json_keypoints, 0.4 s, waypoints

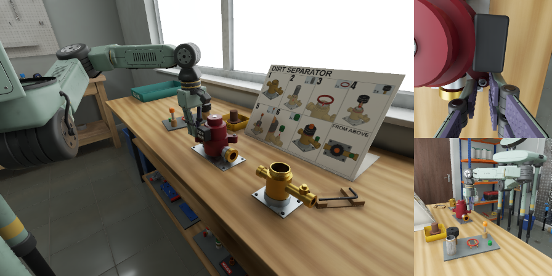R 634 -26 95, 0 0 -100, -98 18 0, 14. Base. Camera 178 -501 390, 65 61 -45, 65 -75 -7
{"arm": {"points": [634.0, -26.0, 214.6, 650.7, -29.1, 94.5, 617.0, -23.0, 94.6]}, "base": [0.0, 0.0, 0.000]}

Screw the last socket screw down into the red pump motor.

{"arm": {"points": [630.6, -26.6, 214.3, 643.1, -21.5, 94.3, 617.7, -31.5, 94.3]}, "base": [-0.1, 0.0, 0.000]}
